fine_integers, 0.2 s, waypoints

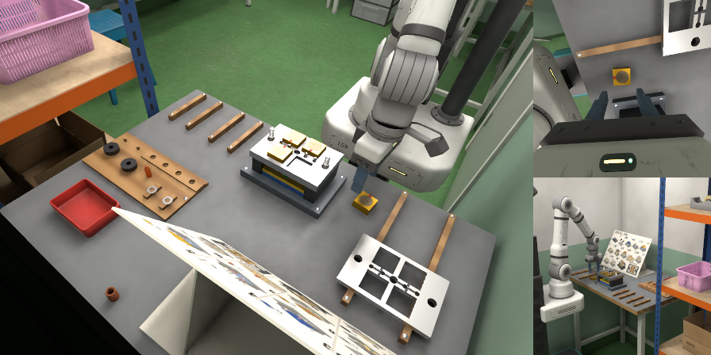R 363 76 71, 0 0 -100, 100 -8 0, 52. Camera 850 153 545, -57 -36 -74, -58 81 6
36259,7571,7085,23084,21269,-20,5165

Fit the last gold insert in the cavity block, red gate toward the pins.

36288,7703,5716,23425,20898,0,5165
